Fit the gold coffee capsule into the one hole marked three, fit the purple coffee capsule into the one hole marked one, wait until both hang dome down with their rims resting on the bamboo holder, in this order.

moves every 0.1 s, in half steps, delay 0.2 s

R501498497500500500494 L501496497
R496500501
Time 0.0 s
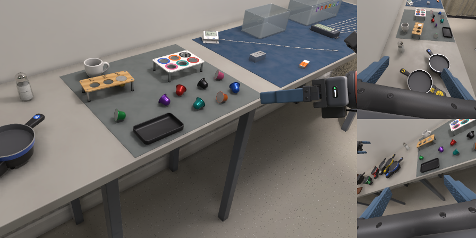C538 R551581376421543544560538571110e601640258 L358574391565554553555514418110e260600267

R489502510499500498487
R475508526498502494500
R460512542496504489494
R444518557494504485500
R435520567494504485494e479486576
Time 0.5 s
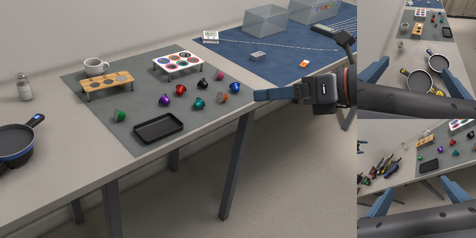C538 R547583380422546544561537570091e601640260 L358574391565554553555514418110e260599268

R433524572494506485500e471488583
R430524575496506482493e468486586 L500498496
R431522572495506481500e463482586
R430522575493506481494
R430524575494506483500
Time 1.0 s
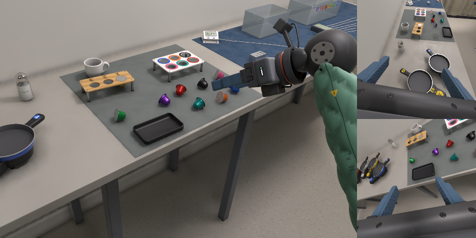C538 R530589399432559544569531565078e597635278 L358574392565554553555514418110e260600268

R430524575494506483493
R431522572496506482500
R431522572496506482493e439482584
R429524573494506483500e433480584
R430522575494506483494e431474585
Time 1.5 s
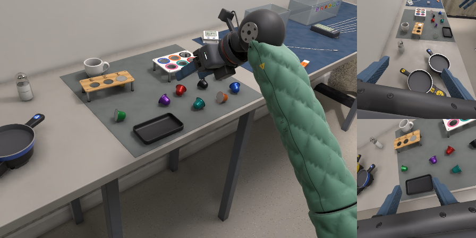C538 R513596417443570543576525561065e586629300 L358574392565554553555514418110e260600267

R431520574496506482500e432470581
R433522572494506483494e428470578
R431522572494506483500e425466574
R431522572496506482500e421462574
R433522572496506482500e419460570
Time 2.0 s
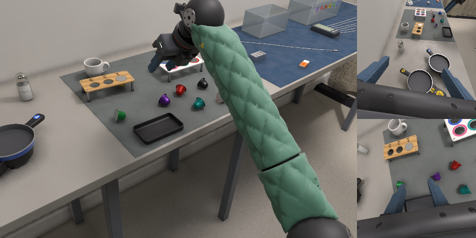C538 R493603440458582540582515555046e570623320 L358574392565554553555514418110e260599267

R434522569494506483500e416460567
R440524563494504485500e419464558
R446528556497504486497
R452534550498504490500
R458540543497502492500
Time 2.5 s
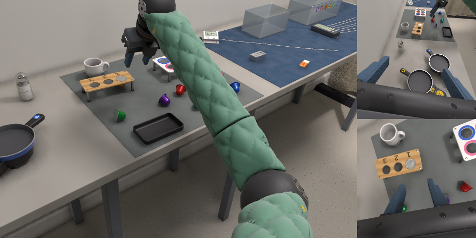C538 R475610458473589536586505551046e551613337 L358574392565554553555514418110e260599267

R466538536498502494500
R471534530500502496500
R478524521500502496500
R486514514
R494504507
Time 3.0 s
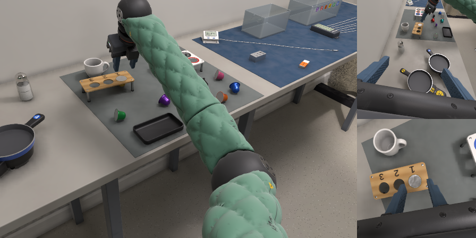C538 R466620468479591535587501549043e538608344 L358574392565554553555514418110e260599267

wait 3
L501496497
hold
R503494497
hold
hold
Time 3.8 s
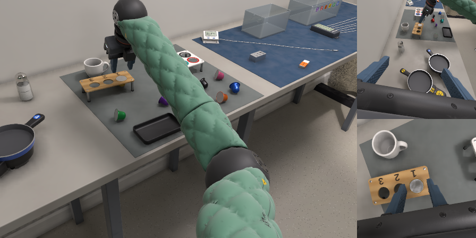C538 R464622470480592535587500549043e535608345 L358574392565554553555514418110e260599267

hold
R497504499
R495512498
R495522498
R496524500
R498522501
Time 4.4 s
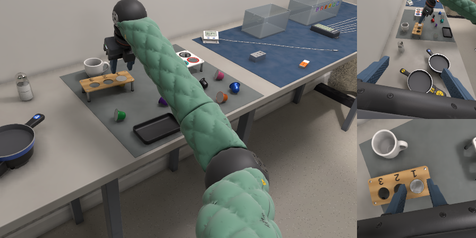C538 R463623470480592535587500549043e534608345 L358574392565554553555514418110e260599268

R499516498
R501510497
R501504497
hold
R501500497
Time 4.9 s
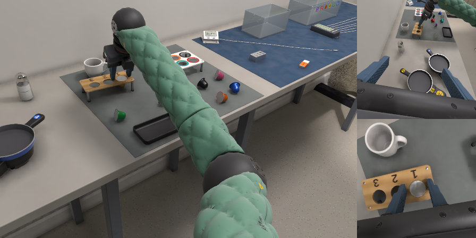C538 R462629471480592535587500549043e534610344 L358574392565554553555514418110e260599268

hold
hold
R501500497500500500485
hold
hold
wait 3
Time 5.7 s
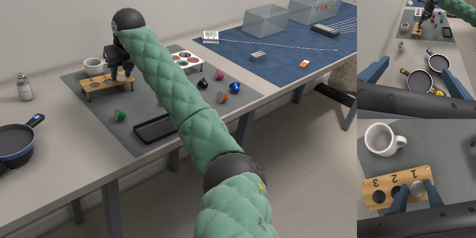C538 R462629471480591535587500549036e534610344 L358574391565554553555514418110e260599268

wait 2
R501496497
R501488497e481496505
R501470497
R499456496
R490448491
R476452481
R452466469
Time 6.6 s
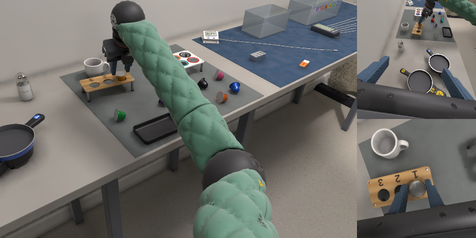C538 R462625471480592535587500549036e533609345 L358574392565554553555514418110e260599267

R434484460
R432498459e460514502
R442504464e460518500
R461506474
R481506483
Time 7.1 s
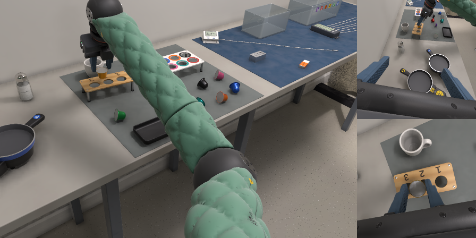C538 R447618462480591535587500549036e529609346 L358574392565554553555514418110e260599267

R495502491
hold
hold
hold
R501506497
R503516497
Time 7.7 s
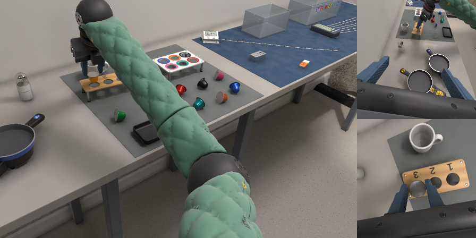C538 R443620460480592535587500549036e527611345 L358574391565554553555514418110e260599268

R503524497
R502526499
R501524497
R501520497
R501512497
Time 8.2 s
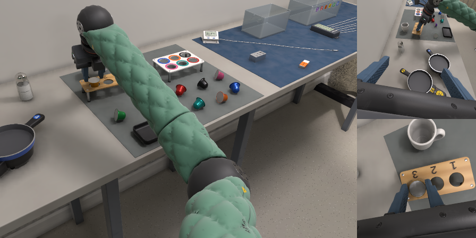C538 R443625460480592535587500549036e527613344 L358574392565554553555514418110e260599268

R501506497
hold
hold
hold
R501496497500500500514
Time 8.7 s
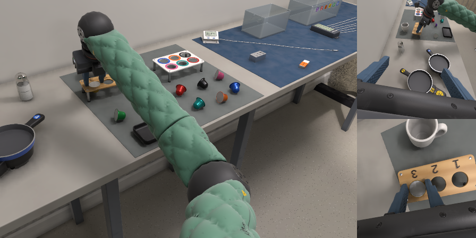C538 R443629460480592535587500549036e527615343 L358574392565554553555514418110e260599268

R501496497500500500508
hold
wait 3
R504494499
R504488499
R512480498497498497503
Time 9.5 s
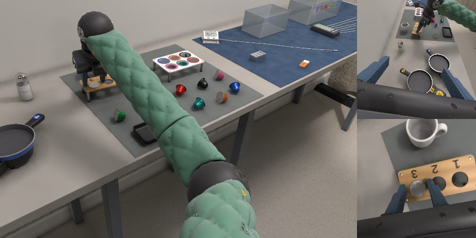C538 R443629460480592535587500549044e527615343 L358574392565554553555514418110e260599268

R522472496492494495500
R540470494484492491504
R557472494479488489500
R570480493475484484503e498452522
R578488493474482482500e496452523
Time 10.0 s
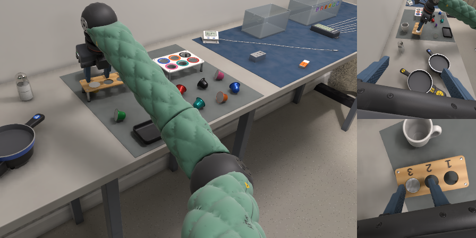C538 R448624459483594529585500552048e528610345 L358574392565554553555514418110e260599268

R579494490473482480500e497452520
R582494491473482478500e499444522
R582498491475484477503e502440523
R584498490474484475500e506428523
R579500490477482477500e506424523
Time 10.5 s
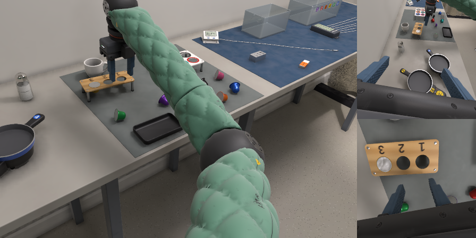C538 R467622458496600504576500565051e532598350 L358574392565554553555514418110e260599267

R578502493477482477500e500420523
R569508492478484476500e490432519
R554512491482486479500e479446518
R537516491487488483503e474464516
R523514494491492488500e469476514
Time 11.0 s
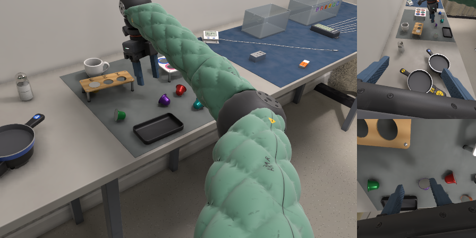C538 R488624456520597483565500576054e538580354 L358574391565554553555514418110e260599267

R511510494495496493500e468488512
hold
hold
R501498497500500500500
hold
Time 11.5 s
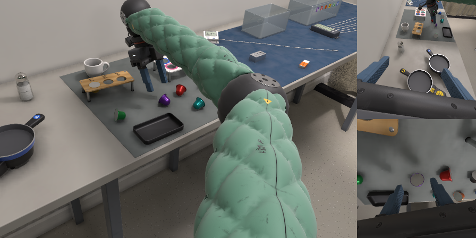C538 R493628455530593477560500580057e537574355 L358574392565554553555514418110e260599267

hold
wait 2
R504508494500500500491
R508520493500500500489e485500501
R513530489e491498503
R515530488e494496502
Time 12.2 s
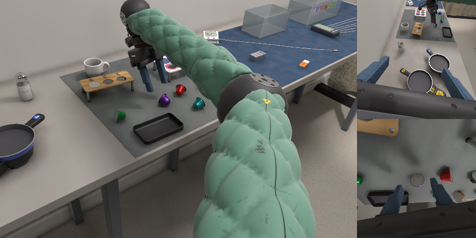C538 R493628455530593477560500580052e537575355 L358574392565554553555514418110e260599267

R513528489e490504502
R508518493
R504510494
hold
hold
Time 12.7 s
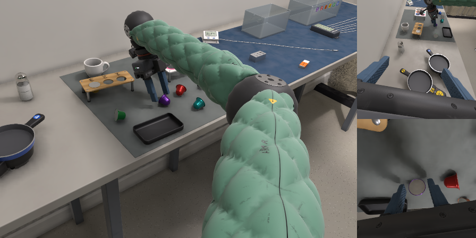C538 R496636453530592477560500580046e541574354 L358574392565554553555514418110e260599267

R501498497501500502483
hold
hold
hold
hold
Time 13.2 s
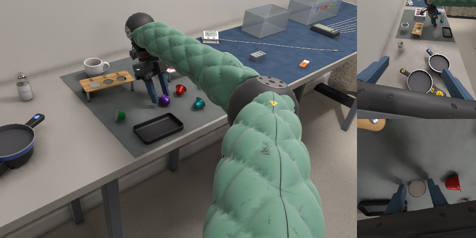C538 R496637453530593477560500580037e541575354 L358574392565554553555514418110e260599267

hold
R501496497500500500492
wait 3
R500494496
R500488496503500501500
R499476498506502504500
R498468501507504508500
R494460502512508515500
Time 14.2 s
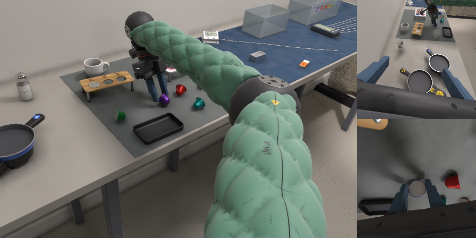C538 R496636453529593478560500580036e542575354 L358574392565554553555514418110e260599267

R491458503516510520500
R489458504519512523500
R485458506520514527500
R479464508522514526500
R474472512524514525500
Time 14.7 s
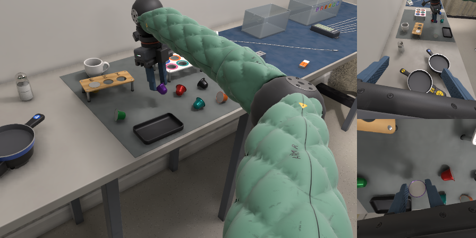C538 R494627454516598488566499575036e550573351 L358574391565554553555514418110e260599267

R469480514524514525500
R466484517525514523500
R464490518525514523500
R464492518525514523500
R466490517527514522500
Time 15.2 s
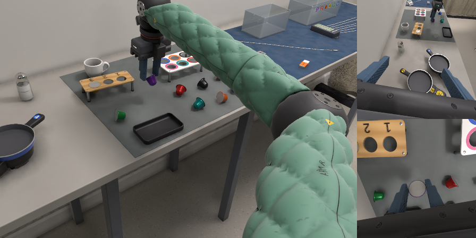C538 R485621459492599511576499565036e559577347 L358574392565554553555514418110e260599267

R464490518529514521500
R464492518528512519500
R464490518528512519500
R463490516528514519500
R463490516528514519500
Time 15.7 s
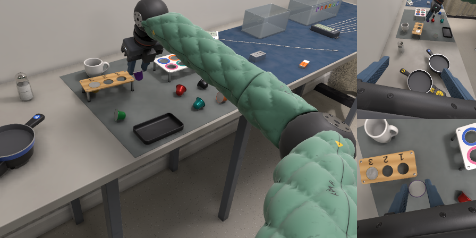C538 R476619463478591534583499556036e563584343 L358574391565554553555514418110e260599267

R465494515530514517500
R468496516529514515500
R470504511529512515500
R477506508524510513500
R487508505518506508500
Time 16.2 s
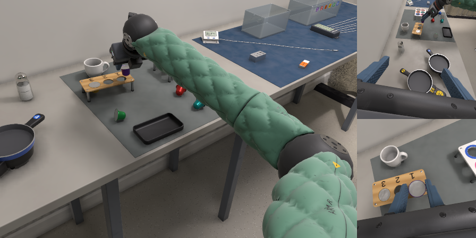C538 R466618469470573561590500544036e564593340 L358574392565554553555514418110e260599267

R492504503510504505500
R497502499505502502500
hold
hold
R502504499
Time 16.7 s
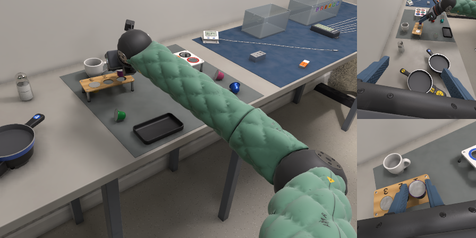C538 R463620470470564570592500540036e563600337 L358574392565554553555514418110e260599267

R502514499
R501522497
R501524497
R501522497
R501516497
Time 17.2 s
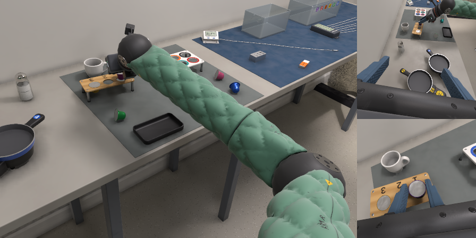C538 R463624470470564570592500540036e563602337 L358574392565554553555514418110e260599267

R503510497
R503504497
hold
hold
R502496499500500500514
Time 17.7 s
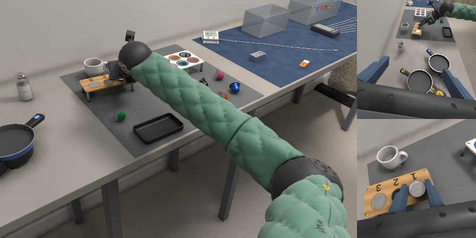C538 R463628470470564570592500540036e563604336 L358574392565554553555514418110e260599267

R502496499500500500508
hold
hold
hold
R501490497
R500482496500500500533
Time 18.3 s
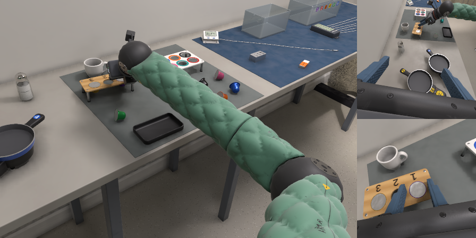C538 R463628470470564570592500540044e562604336 L358574392565554553555514418110e260599267

R502466493
R503452486500500500540
R504434477501500502540
R505424468501500502537
R508424465
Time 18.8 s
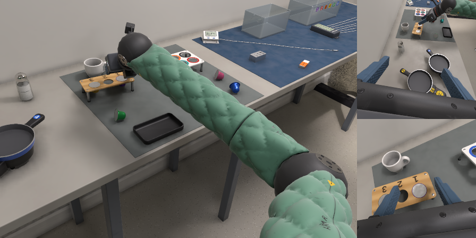C538 R463620469470564570592500540084e564601337 L358574392565554553555514418110e260599267

R508430465
R505446473
R502466482
R503484490
hold
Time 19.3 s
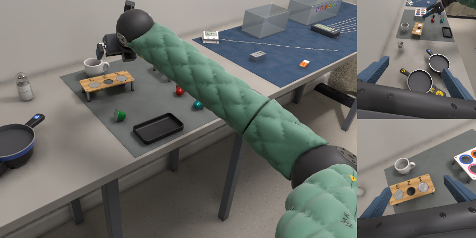C538 R464604461469564571592500540110e570596336 L358574391565554553555514418110e260599267

hold
hold
hold
hold
hold
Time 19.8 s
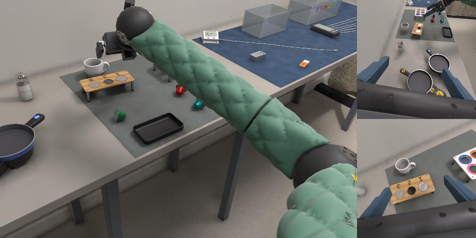C538 R464603461469564570592500540110e570595336 L358574392565554553555514418110e260599267

hold
hold
hold
hold
hold
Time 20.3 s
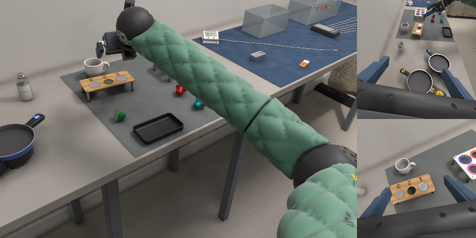C538 R464603461469564571592500540110e570595336 L358574392565554553555514418110e260599267

hold
hold
hold
hold
hold
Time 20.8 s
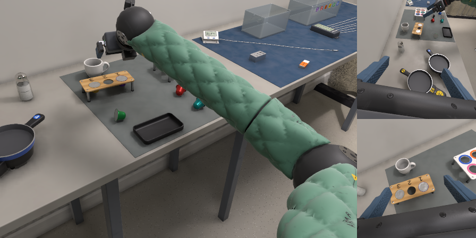C538 R464603461469564571592500540110e570595336 L358574392565554553555514418110e260599267

done
